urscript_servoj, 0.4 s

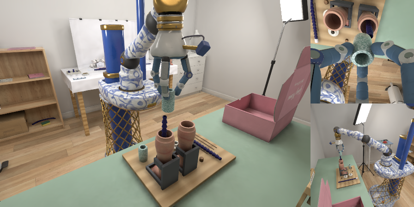R joints -4 54 -64 45 48 99 75, 616 -172 319, 1 2 -100, -36 -93 -2, 29, tips 0 -22 146, 19 11 146, -19 11 147. Torso joints 532. Base. Camera 930 -438 468, -74 53 -41, 58 82 0
servoj([-0.0716, 0.9462, -1.1141, 0.7924, 0.8462, 1.7325, 1.3050])
rq_move(204)
set_thumb([0.000, -0.022, 0.146])
set_index([0.019, 0.011, 0.146])
set_middle([-0.019, 0.011, 0.147])
set_torso([0.532])
set_base([0.000, 0.000, 0.0000])

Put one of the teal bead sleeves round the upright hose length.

servoj([-0.0129, 0.9822, -1.0880, 0.7383, 0.8630, 1.7326, 1.3027])
rq_move(231)
set_thumb([0.000, -0.006, 0.139])
set_index([0.000, 0.000, 0.136])
set_middle([0.001, 0.000, 0.135])
set_base([0.000, 0.000, 0.0002])
